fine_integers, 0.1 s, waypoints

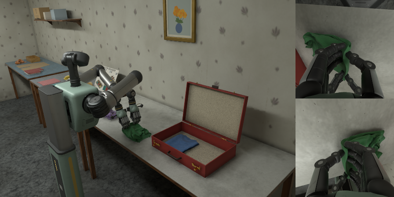R 496 -4 65, -8 -22 -97, 0 -98 22, 4, tips 0 -9 143, 23 8 145, 0 13 147, -23 10 145. L 387 -10 66, 8 -23 -97, 2 97 -23, 6, tips 0 11 143, 23 -7 145, 0 -13 146, -23 -10 146. Base. Camera -542 -1434 949, 59 72 -36, 75 -65 -6
49610,-355,6527,29156,-158,-1131,448,0,-902,14287,2303,827,14530,0,1316,14691,-2303,961,14546,38689,-955,6571,188,30403,-3491,586,0,1055,14311,2303,-699,14513,0,-1301,14612,-2303,-988,14604,0,0,0

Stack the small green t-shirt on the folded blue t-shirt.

49636,-870,9744,29585,-131,-1186,0,0,-297,14081,2303,641,14421,0,645,14468,-2303,695,14449,38611,-1582,9696,211,30499,-2837,0,0,453,14023,2303,-496,14451,0,-742,14418,-2303,-707,14504,0,-6,-4
